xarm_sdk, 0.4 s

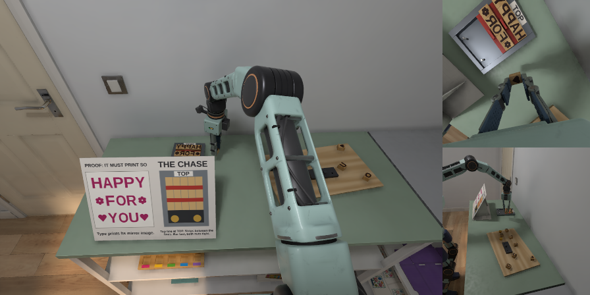R 662 135 904, 3 2 -100, 92 -39 2, 29. Base. Camera 1 132 1567, 71 -2 -71, -3 -100 0
arm.set_servo_cartesian([662.4, 135.3, 904.4, 178.6, -1.8, 67.0])
arm.set_gripper_position(178)
base.move(0.0, 0.0, 0.0)

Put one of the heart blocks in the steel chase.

arm.set_servo_cartesian([650.7, 253.9, 900.1, 178.3, -2.0, 82.4])
arm.set_gripper_position(138)
base.move(0.0, -0.2, 0.0)
